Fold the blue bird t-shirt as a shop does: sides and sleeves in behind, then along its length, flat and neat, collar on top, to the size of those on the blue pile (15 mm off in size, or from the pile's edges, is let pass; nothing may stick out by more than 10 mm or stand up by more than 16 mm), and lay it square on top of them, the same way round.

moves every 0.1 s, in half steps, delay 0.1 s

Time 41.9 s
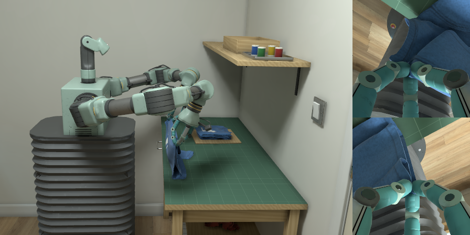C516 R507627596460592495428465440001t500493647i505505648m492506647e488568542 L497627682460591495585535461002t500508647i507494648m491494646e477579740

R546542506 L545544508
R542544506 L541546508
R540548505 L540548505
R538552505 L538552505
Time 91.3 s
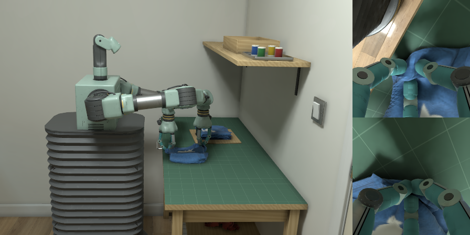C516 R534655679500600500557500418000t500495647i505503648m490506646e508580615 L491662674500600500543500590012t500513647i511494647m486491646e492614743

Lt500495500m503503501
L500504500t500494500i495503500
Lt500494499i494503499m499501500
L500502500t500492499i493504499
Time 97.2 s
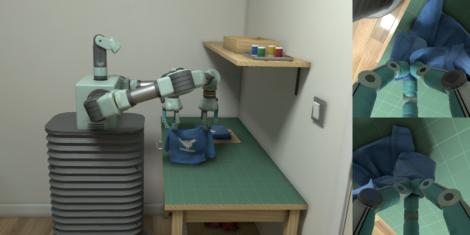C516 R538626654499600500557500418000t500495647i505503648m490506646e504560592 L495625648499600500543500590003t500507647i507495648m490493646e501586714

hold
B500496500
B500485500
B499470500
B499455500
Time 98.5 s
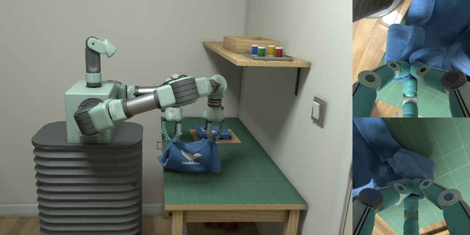C516 R541626610499600501557501418000t500495647i505503648m490506646e507560549 L498626604499600501543500590003t500507647i507495648m490493646e503586671

R497496510
hold
hold
hold
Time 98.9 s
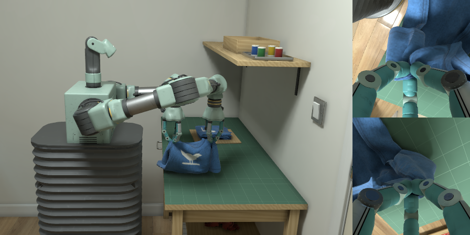C516 R540625612499600500557500418000t500495647i505503648m490506646e507560549 L498625606499600500543501590003t500507647i507495648m490493646e503586671

hold
hold
hold
hold
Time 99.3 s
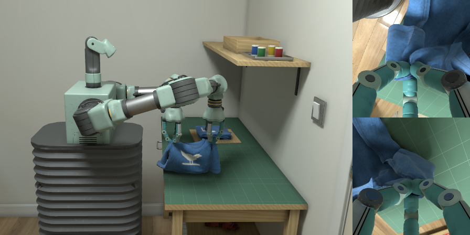C516 R541625610499600500557501418000t500495647i505503648m490506646e507560549 L498625604499600500543500590003t500507647i507495648m490493646e503586671

hold
hold
hold
hold
hold
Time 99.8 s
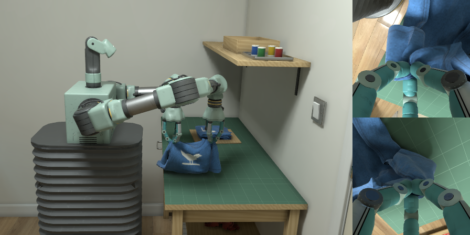C516 R540625610499600500557500418000t500495647i505503648m490506646e507560549 L498625604499600500543500590003t500507647i507495648m490493646e503586671

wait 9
R495494505500502500500 L495494507500502500500
R493488509500504500500 L494488515500504500500
R489480519500506500500 L492482529500506500500
R487474524500510500500 L489476539500510500500
R484472530500512500500 L486472546500512500500
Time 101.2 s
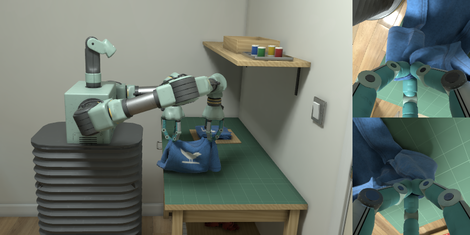C516 R539623613499600500553501415000t500495647i505503648m490506646e506559551 L497623609499600500547500588003t500507647i507495648m490493646e503584675

R482470530500512498500 L485470548500512498500
R482470532500512498500 L485468548500512498500
R482470532500512500500 L487470549500512500500
R482470532500512500500 L487468549500512500500
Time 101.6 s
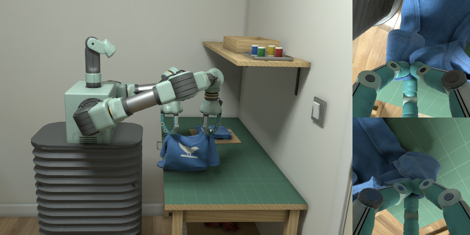C516 R536618619500600500547500412000t500495647i505503648m490506646e505556555 L495618617500600500553500585002t500507647i507495648m490493645e502580682

R484468530500512500500 L487470549500512500500
R484470530500512500500 L486470546500512500500
R484472526500512500500 L486472544500512500500
R485476522 L489476537500510500500
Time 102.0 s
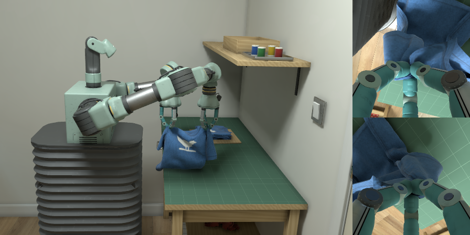C516 R534614623500600500541500409000t500495647i505503648m490506646e504553559 L493614625500600500558500581002t500507647i507495648m491493645e499577690

R488480516500506500500 L492482527
R493488509500504500500 L494488515500504500500
R495494503
hold
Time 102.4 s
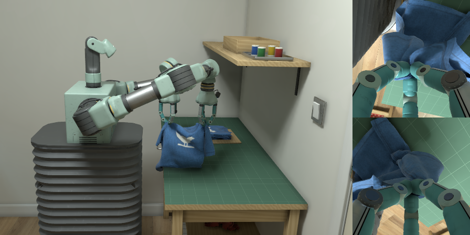C516 R533612625500600500539500408000t500495647i505503648m491506646e504552561 L492612628500600499561501580002t500507647i507495648m491493645e498575694

hold
hold
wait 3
R498498498
hold
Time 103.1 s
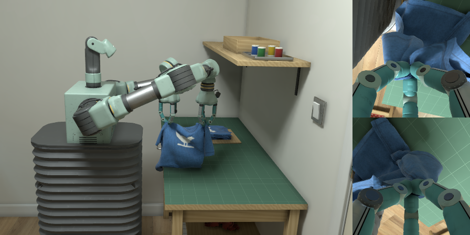C516 R533612625500600500539500408000t500495647i505503648m491506646e504552561 L492612628500600500561501580002t500507647i507495648m491493645e498575694

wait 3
R496496497 L498494500
R496488497e502494502 L498488500e500494500
R496476499e502482502 L498476500e500482500
R498460500e501466504 L498462498e502468500
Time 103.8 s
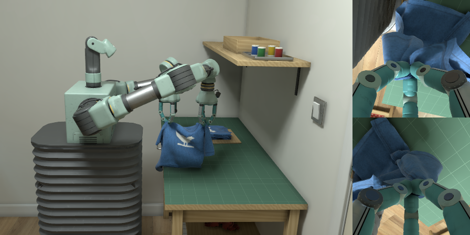C516 R533610625500600500539500408000t500495647i505503648m491506646e503550561 L492610628500600500561501580002t500507647i507495648m491493645e498574694

R498448500e501456504 L496450497e500454500
R498438500e499448506 L496438497e500444500
R496434499e499446506 L496434499e498440500
R496438499e499448504 L498438500e498442502
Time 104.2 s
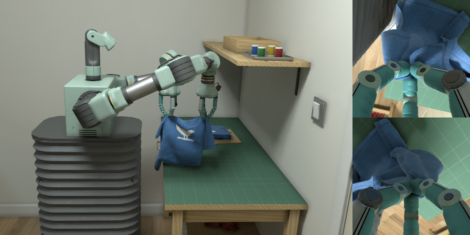C516 R533601625500600500539500408000t500495647i505503648m491506646e503541561 L492601628500600500561500580002t500507647i507495648m491493645e498565694

R496444497e501450504 L498444500e500448502
R498448498e501452504 L498448500e500450502
R498450498e502454502 L498450500e500452502
R498448500e501454504 L498448500e500450502
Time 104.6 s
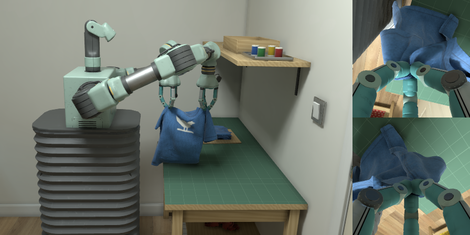C516 R533591625500600500539500408000t500495647i505503648m491506646e503532561 L492591628500600500561500580002t500507647i507495648m491493645e498556694

R498448500e503454505 L498448500e500452502
R496444499e501450504 L498444500e500448500
R496446499e504452503 L496446497e500450500
R496444497e501450504 L496444497e500446500
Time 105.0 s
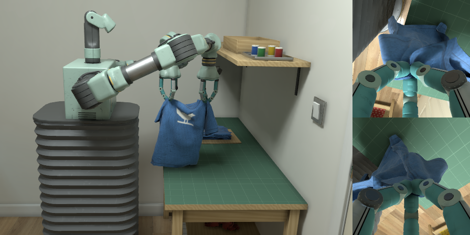C516 R533582625500600500539500408000t500495647i505503648m491506646e503523561 L492582628500600500561500580002t500507647i507495648m491493645e498547694

R498444498e501452504 L496446497e500448500
R498446498e501452504 L498446500e500450502
R498448500e503454505 L498448500e500450502
R496444499e503450505 L498444500e500448502
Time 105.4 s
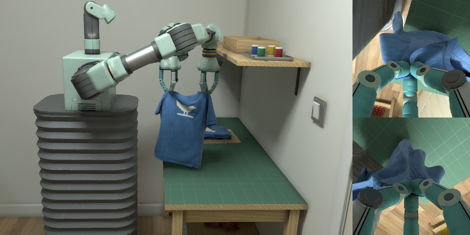C516 R533573625500600500539500408000t500495647i505503648m491506646e503514561 L492573628500600500561500579002t500507647i507495648m491493645e498538694

R496442499e501448504 L498444500e500446502
R496446499e503450505 L496446499e500450502
R496456497e506458503 L496456499e502456502
R498472498e506472503 L496470497
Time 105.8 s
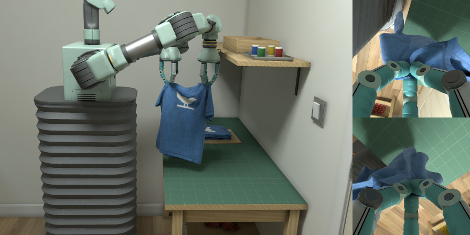C516 R533564625500600500539500408000t500495647i505503648m491506646e503505561 L492564628500600500561500580002t500507647i507495648m491493645e498529694

R498484498e504486503 L498484498
Re503500505
L498496500
R496496499
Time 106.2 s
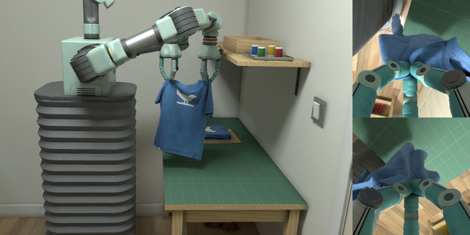C516 R533563625499600500539500408000t500495647i505503648m491506646e504503561 L492563628500600500561501579002t500507647i507495648m491493645e498527694

hold
hold
hold
hold
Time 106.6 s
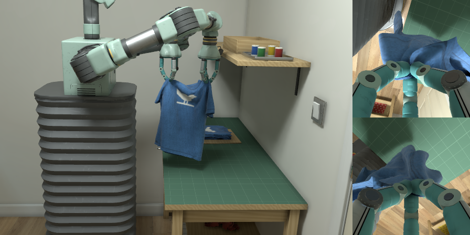C516 R533563625500600500539500408000t500495647i505503648m491506646e504503561 L492563628500600500561501580002t500507647i507495648m491493645e498527694

hold
hold
hold
hold
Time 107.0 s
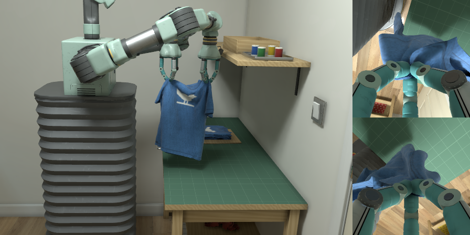C516 R533563625500600500539500408000t500495647i505503648m491506646e504503561 L492563628500600500561501580002t500507647i507495648m491493645e498527694

hold
hold
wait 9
R497496495500504498500 L496498499500504498500
R495496489500508498500 L496496501502508498500
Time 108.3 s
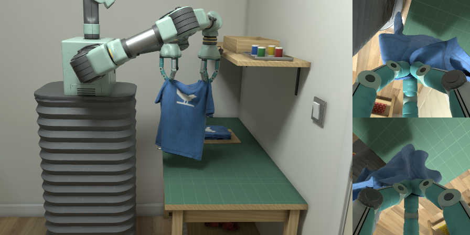C516 R533563625500600500539500408000t500495647i505503648m491506646e504503561 L492563628500600500561501580002t500507647i507495648m491493645e498527694

R492496483500514498500 L495496503502514498500
R491496477500520498500 L495496503502518500500
R488496470500526500500 L495496505500524500500
R487494466500530500500 L495496505500530500500m529518477
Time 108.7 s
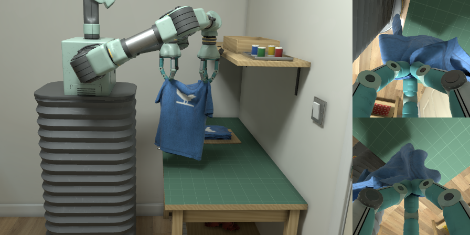C516 R532563623501600500530500405000t500495647i506503648m491506646e503502557 L492563629500600501567499574002t500507647i507495648m491493645e498525695

R483494461500534500500 L497494508500534500500
R482494457500538500500 L497494508500538500500
R478496453500542500500 L501494508500542500500
R477496450500544500500 L503496508500546500500
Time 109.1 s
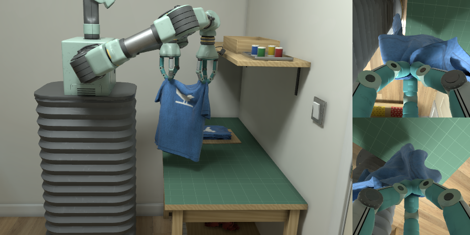C516 R530562615501600500507500400000t500495647i506503648m491506646e503502549 L492562631500600500583500556002t500507647i507495648m490493645e496523697

R475496450500546500500 L505496507500546500500
R473494450500546500500 L507496507500546500500
R470494452500546500500 L509494505500546500500
R470494453500546500500 L514494504500546498500
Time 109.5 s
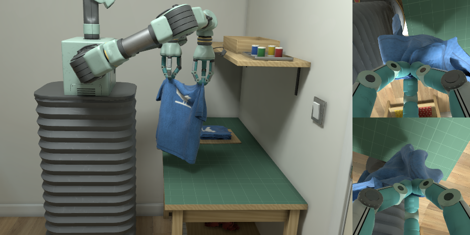C516 R526562607501600500483500401000t500495647i506503648m491506646e501502540 L493562632500600500594500535002t500507647i507495648m490494645e495521699

R468496455500546500500 L514494500500546498500
R468496457500546502500 L516496500500546500500i468520471
R468498457500546502500 L519496497500546500500
R467496459500546500500 L521496497500546500500
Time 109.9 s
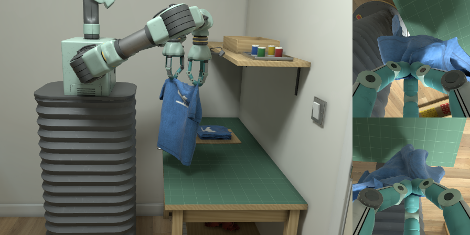C516 R521562599500600500454500411000t500495647i506503648m491506646e499502532 L497562632500600500600500505002t500507647i507495648m490494645e494519700

R467496463500546500500 L523496493500546498500
R466496465500546500500 L523496493500546500500
R466496465500546500500 L524496489500544500500
R466498467500544500500 L526498487500544500500e504496486
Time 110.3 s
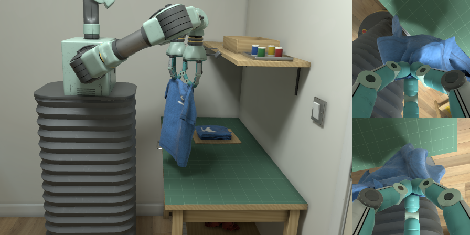C516 R516562593501600500434501425000t500494647i506503648m492506646e496502525 L501561631500600500598500481002t500507647i507495648m490494645e494516699

R466498469500544500500 L528498486500544498500e504496482
R465498473500544500500 L528498484500546498500
R467498475500544500500t500527481 L531498482500546498500
R467496477500544500500 L531496480500544500500
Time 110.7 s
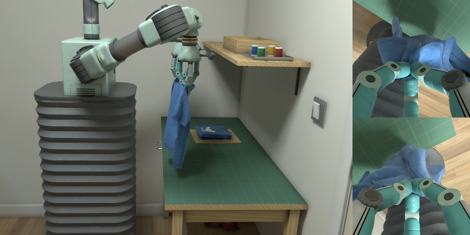C516 R510562587501600500415501447000t500495647i506503648m492506646e494503519 L507561628500600500588500452002t500507647i506494648m490494645e494515696

R469498478500544502500 L531496478500544500500
R468498480500546502500 L530498474500544500500
R468498482500544502500 L530498472500544498500
R470498484500544500500 L530498470500544498500
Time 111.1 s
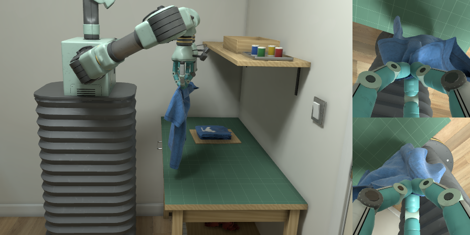C516 R506562584500600500405500469000t500495647i506503648m492506646e492504515 L512561624500600500575500434002t500507647i506494648m490494645e495513691

R470498486500544500500 L531498468500544498500
R471498488500544500500 L529498468500544500500
R473498490500544500500 L529498466500544500500
R475500493500544500500 L527498463500544500500
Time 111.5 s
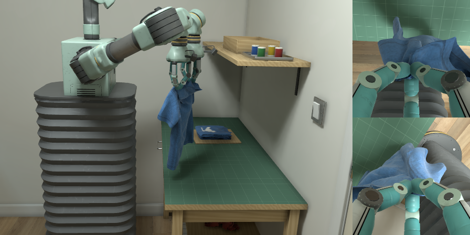C516 R501562581501600500400501498000t500495647i506503648m492506646e490505512 L518561618500600500552500415002t500507647i506494648m490494645e496511684

R475500493500544500500 L528498461500544500500
R476500495500542500500 L526498459500544500500
R478498495500542500500 L526500457500544498500
R480498497500542500500 L526500455500542498500
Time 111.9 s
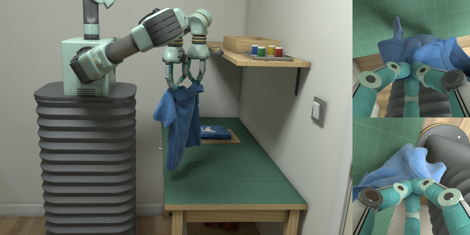C516 R497562579501600500403501523000t500495647i506503648m492506646e489506510 L524562610500600501528500404002t500507647i506494648m490495645e497510675

R482498498500544500500 L524500455500542498500
R484500500500542500500 L522498455500542500500
R486500500500540500500 L520498454498542500500
R490500503500538500500 L520500456498538500500
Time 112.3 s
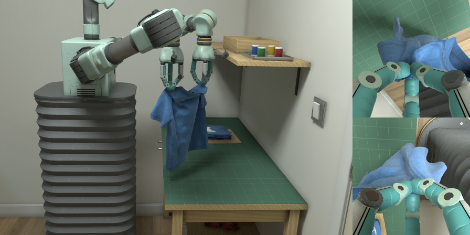C516 R495562579501600500410501544000t500495647i506502648m492506646e489507509 L528562603500600501507501400002t500507647i506494648m490495645e497509665

R492500503500536500500 L518500460500534500500
R494500503500532500500 L513500463500530500500
R494498503500526500500 L510498469500526498500
R495498503500522500500 L507498475500522498500
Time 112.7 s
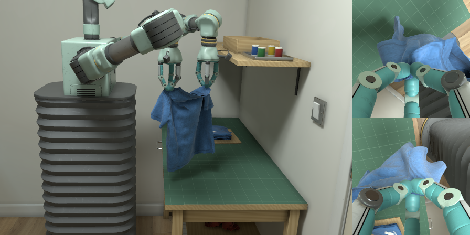C516 R494563579501600500421501562000t500495647i506502648m492506646e490507509 L531562596500600500487500401002t500507647i506494648m489495646e497509657

R495498503500516500500 L505498480500518498500
R497498504500512500500 L504498486500514500500
R498498502500508500500
hold
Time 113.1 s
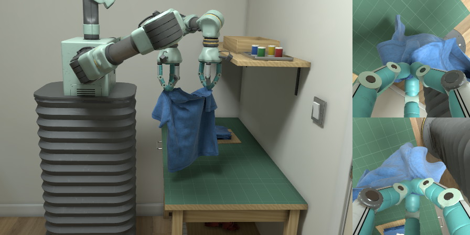C516 R494563579501600500428500569000t500495647i506502648m492506646e490508509 L533563592501600501476501403002t500507647i506494648m489495646e496509652

hold
hold
hold
hold
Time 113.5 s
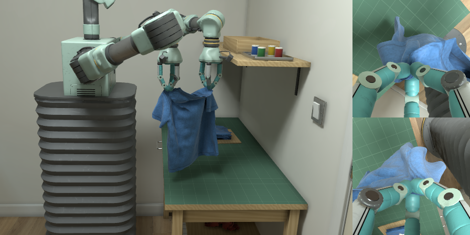C516 R494563579501600500429500570000t500495647i506502648m492506646e490508509 L533563592501600501475501403002t500507647i506494648m489495646e496509652

R495498505 L495498503
L495498505
hold
R497496506 L495496505
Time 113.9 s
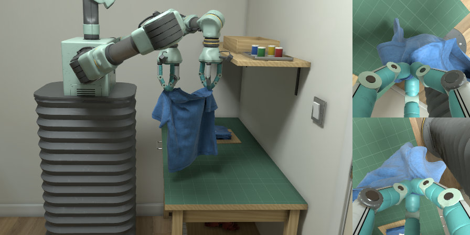C516 R494563579501600500429500570000t500495647i506502648m492506646e490508510 L533563592501600501476501403002t500507647i506494648m489495646e496509653

R497496504
hold
hold
hold
hold
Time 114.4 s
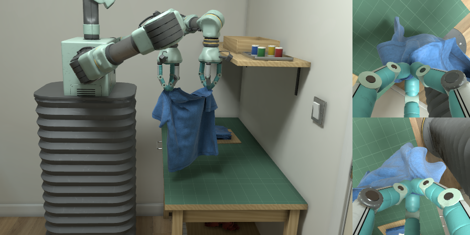C516 R494563579501600500429500570000t500495647i506502648m492506646e490508510 L533562592501600501476501403002t500507647i506494648m489495646e496509653

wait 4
R501504504 L501504506
R507510507 L507512509
R514522514 L514522514
R515530520 L515530520
R504542531 L504542531500502500500
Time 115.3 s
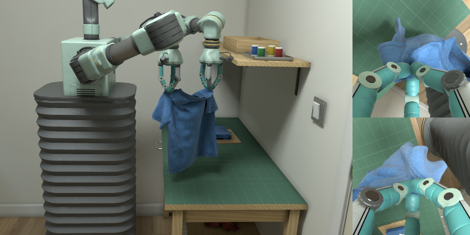C516 R496565580501600500429500570000t500495647i506502648m492506646e492510511 L534565593500600501475501403002t500507647i506494648m489495646e497511654

R490550543500502500500e535522541 L490550541
R476556559500504500500 L477556553500504500500e519542569
R468558570500506500500 L471558565498506500500
R472562575 L472560569
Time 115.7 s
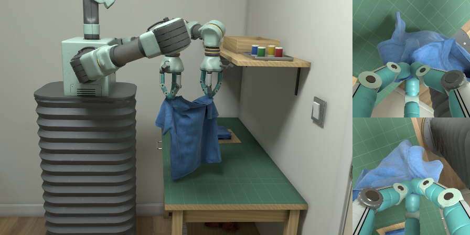C516 R494574587500600500430500571000t500495647i506502648m492506646e499513520 L533574600501600501474501403002t500507647i505494647m489495646e500517665

R478562574500504500500 L479562568500504500500
R488564569 L489562563
R497564564500504498500 L498566560502504500500
R504566561 L504566559
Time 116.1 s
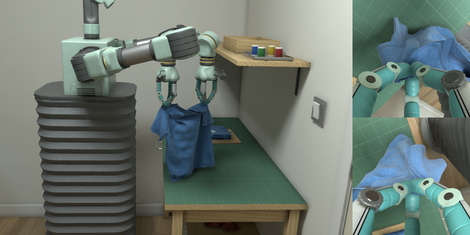C516 R491585600500600500431500573000t500495647i506502648m492506646e507521534 L531585612501600500472500404002t500507647i505494647m489495646e501524677

R508566562 L508566560
R512568562500502500500 L512566560
R514568562 L514566562500502500500
R514568560 L514568560
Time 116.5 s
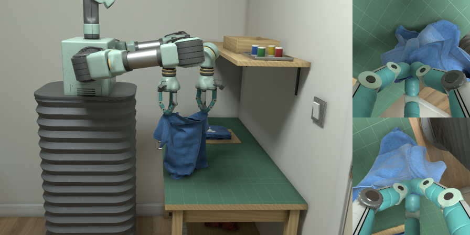C516 R493597610500600500432501573000t500495647i506502648m492506646e511529546 L533597622500600501471501404002t500507647i505494647m489495646e501531685

R514568560 L514568558
R514568560 L514568558500502500500
R512568558502502498500 L512566558
R510566560 L510566560
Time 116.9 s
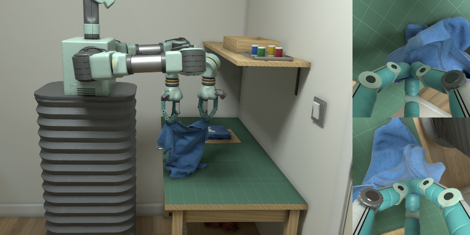C516 R496610621500600499432501574000t500495647i506502648m492506646e513538556 L535609632500600500470500405002t500507647i505494647m489495646e500539693

R508566560 L508568560
R504566561500502500500 L504566559500502498500
R500566561500502500500 L498566558
R496566560 L496564560
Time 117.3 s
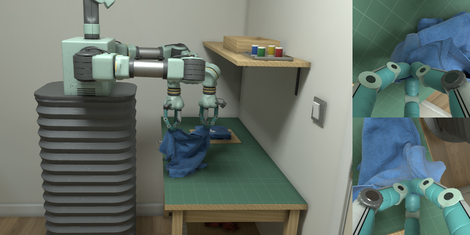C516 R498622632500600500433500574000t500495647i506502648m492506646e512547567 L537621642500600500469500405002t500507647i505494647m489495646e497546700

R494564562500502498500 L494564560500502500500e481548538
R494564562 L492564559500502500500
R494564562500502498500 L492564559
R494562562502502500500 L494562560500502500500
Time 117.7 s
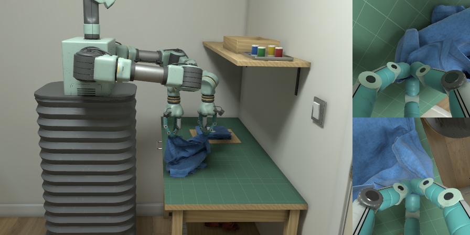C516 R497633643501600499434501575000t500495647i506502648m492506646e510556578 L536633653500600500468500405002t500507647i505494647m489495646e494553707

R494562562 L494562560
R492562561502502500500 L494562562500502500500
R492562561500502498500 L494562562
R491562563 L494562562500502498500
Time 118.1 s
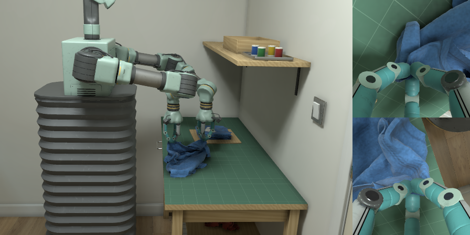C516 R496645654500600500435500576000t500495647i506502648m492506646e505565589 L536644664500600500467500406002t500507647i505494647m489495646e490560712

R494560562500502498500 L494558560
R494554556 L493552553
R495544548502502500500 L494544546502502500500
R495534536 L495534534
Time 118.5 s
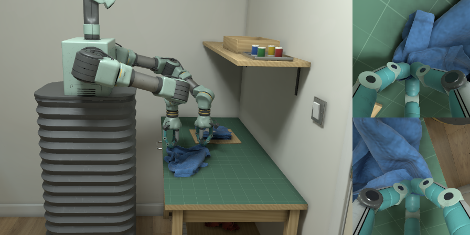C516 R495655664501600499436501576000t500495647i506502648m492506646e498572600 L535654674501600500466500406002t500507647i505494647m489495646e486565716

R496524526 L497526524
R496512514 L496514514
R497504506500502498500
hold
